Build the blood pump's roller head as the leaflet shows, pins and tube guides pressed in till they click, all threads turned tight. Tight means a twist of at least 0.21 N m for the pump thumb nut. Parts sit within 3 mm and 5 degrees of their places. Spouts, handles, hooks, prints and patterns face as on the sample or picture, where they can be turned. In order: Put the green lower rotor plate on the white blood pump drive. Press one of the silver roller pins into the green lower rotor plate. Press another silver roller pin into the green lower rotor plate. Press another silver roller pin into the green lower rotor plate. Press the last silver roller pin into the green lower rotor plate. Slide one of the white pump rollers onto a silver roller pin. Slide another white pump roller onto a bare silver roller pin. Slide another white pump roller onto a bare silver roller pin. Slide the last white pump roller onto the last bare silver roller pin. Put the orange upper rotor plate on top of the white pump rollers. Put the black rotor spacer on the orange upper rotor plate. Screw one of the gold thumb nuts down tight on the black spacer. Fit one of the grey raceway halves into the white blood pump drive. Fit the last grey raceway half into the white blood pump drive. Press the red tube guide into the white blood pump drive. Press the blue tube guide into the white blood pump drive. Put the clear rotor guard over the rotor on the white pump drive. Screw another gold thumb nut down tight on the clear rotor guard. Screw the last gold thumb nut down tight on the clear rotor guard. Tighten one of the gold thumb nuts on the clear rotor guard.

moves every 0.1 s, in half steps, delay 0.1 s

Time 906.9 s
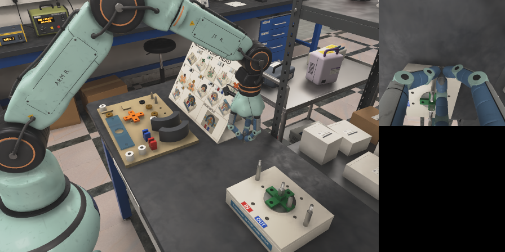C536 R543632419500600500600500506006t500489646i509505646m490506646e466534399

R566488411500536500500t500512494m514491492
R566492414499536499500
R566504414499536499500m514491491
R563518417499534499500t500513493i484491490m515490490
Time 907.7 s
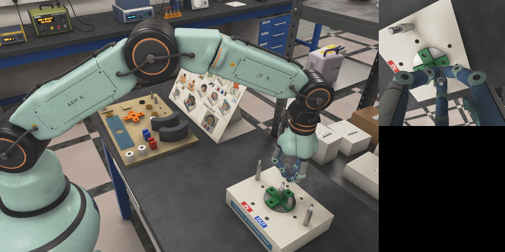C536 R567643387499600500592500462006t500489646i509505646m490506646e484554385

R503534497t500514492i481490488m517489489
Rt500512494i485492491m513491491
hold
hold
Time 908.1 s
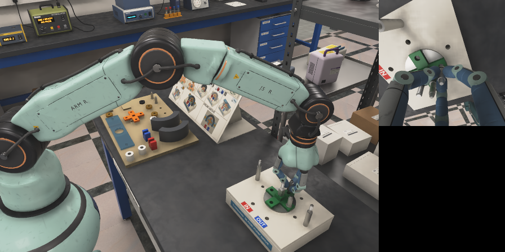C536 R567647386500600500592500462006t500489646i509505646m490506646e485556385

R499502501503500500500t500516491i480489486m518488487
R497506500i479489485m519487486
R499510499t500517490
R500514500
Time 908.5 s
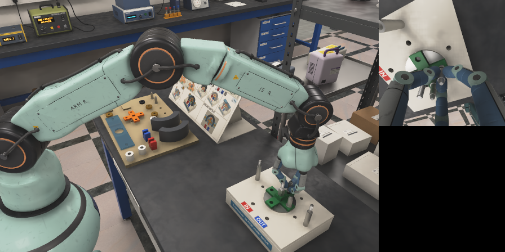C536 R567649387500600501592500462006t500489646i509505646m490505646e485556385

R500516500
R500520500t501519489i477487483m522486484
R500526500t501521487i474486480m524484481
R500532500t501523485i472484477m527483478
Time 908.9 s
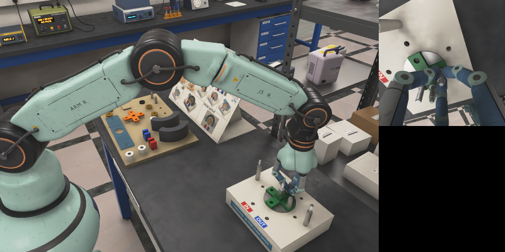C536 R567650387501600501592500462005t500489646i509505645m490505645e486557385

Rm528484477
hold
R500522500m528484478
hold
R500520500t500517490i478487484m522487485
R500516500500500503500t500506497i492495496m508495496
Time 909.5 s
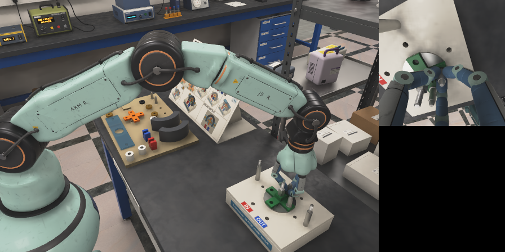C536 R567651387501600501592500462005t500490645i509505645m491505645e486557385

R500512500t500499500i501500500m499500500
R500508500t500497500i502501500m497501500
R500504500t500497500i502502500m498502500
Rm499501500
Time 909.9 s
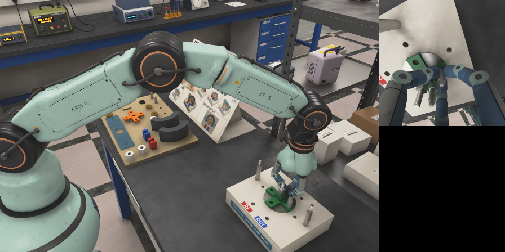C536 R567652386500600501592501462011t500486645i511506645m488507645e486558384

R499494501
R499474501i502501500m499500500
R496452504t500499500m498501500
R485434519500498500500
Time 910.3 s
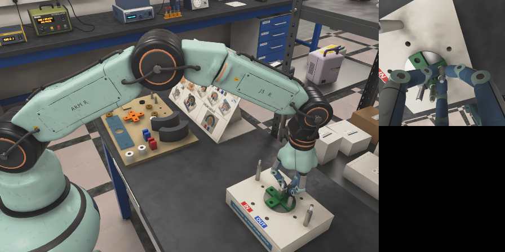C536 R566646387500600501592501462014t500485645i513507645m487507645e485555385

R472426539500494500500t500499501i501501501m499501501
R456444560500482500500t500498501i501501501m499501501
R445466577500472500500t500497501i503502501m498501501
R439488583500468500500
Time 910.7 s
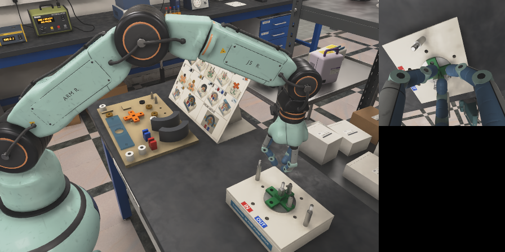C536 R557634399500600501596500474018t500483646i514508646m485509646e476543391

R438502584500468500500t500498500m498501500
R437508586500468500500
R435510587501466501500
R438512584500468503500
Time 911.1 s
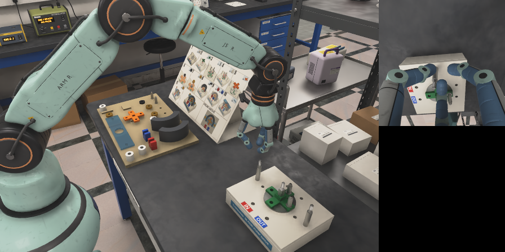C536 R543635418500600501600500499022t500481646i516509647m484509646e467535399

R438512584499468501500
R435514587500466500500
R438512584501468501500
R439512583501468501500
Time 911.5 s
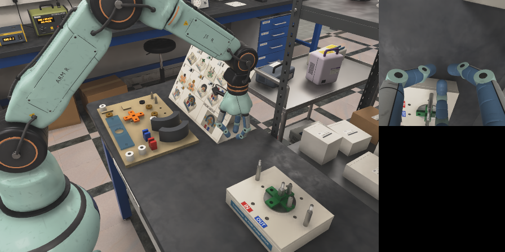C536 R530638437500600500597500523022t500481646i516509647m484509646e461532407

R438512584500468500500
R437512586500468500500
R437512586501468501500
R438512584501468501500
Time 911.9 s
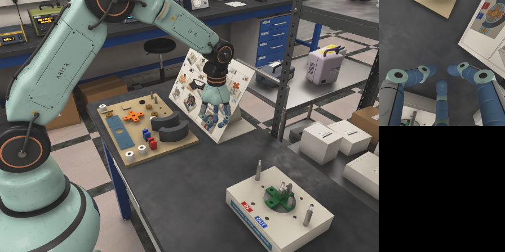C536 R516641456500600500589500546022t500481646i516509647m484509646e455532416

R438512584501468501500
R439512583501468499500
R438512584501468499500
R437512583501468501500
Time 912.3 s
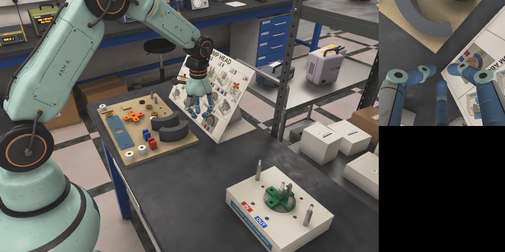C536 R502643475501600500575499567022t500481646i516509647m484509646e450533424

R437514586501468501500
R438512584500468500500
R435512585500468500500
R437512586500468500500
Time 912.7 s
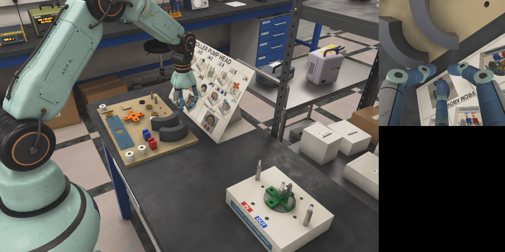C536 R488646494500600500556500583022t500481646i516509647m484509646e445538434

R438514584501468501500
R438514584501468501500
R438512584500468500500
R439512583500468500500
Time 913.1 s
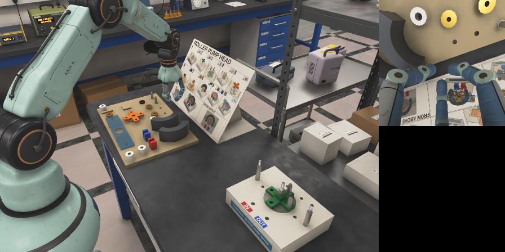C536 R474649513500600500533500594022t500481646i516509647m484509646e439546445

R439516583501468501500
R441518581503470500500
R442520577501472499500
R456524560500482500500
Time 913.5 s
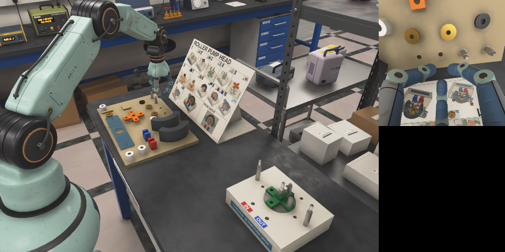C536 R461653531501600500511500599022t500481646i516509647m484509646e433557455

R472526539
R487516520
hold
hold
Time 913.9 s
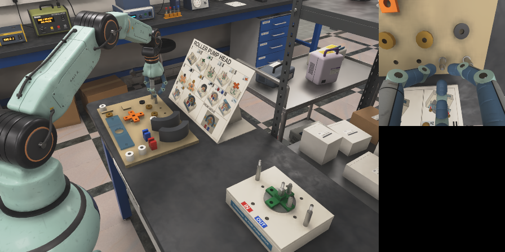C536 R457656536500600500508500600022t500481646i516509647m484509646e432564459

hold
hold
R500518500
R499536499t500505500i496497500m504498500
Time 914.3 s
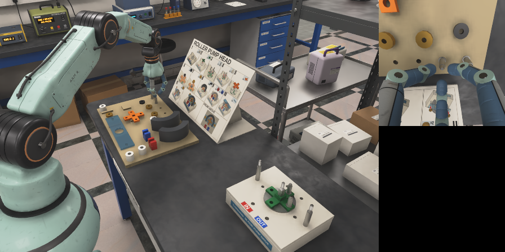C536 R457657536500600500508500600022t500481646i516509647m484509646e432564459

R499542499
R499534501t500505500i496497500m504498500
R500520500t500505500i495498500m504498500
Rt500505500i495498500m504498500
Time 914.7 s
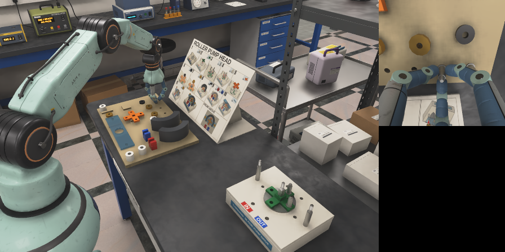C536 R457665536500600500508500600011t500487647i512507647m488507647e432568461

Rt500505500i495498500m504497500
Rt500503498i495497497m504498498
Rt500509494i487492491m512493492
Rt500515490i480488485m519489486
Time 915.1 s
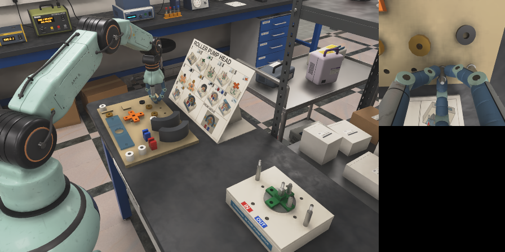C536 R457665536500600500508500600008t500489646i510506647m489506647e432567461

R500496500t500512493i483491489m516491490
R500476497i484492490m515491491
R505454491
R520444467
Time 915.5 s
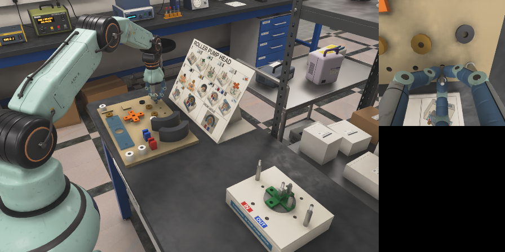C536 R457660535500600500508500600006t500490646i510505646m490506646e432564459

R536444441500496500500
R548454422500488500500t500512494i483491489m516490490
R552468415500484500500t500514493i481490488m518489488
R553476413499482501500t500512494i483491489m516490490
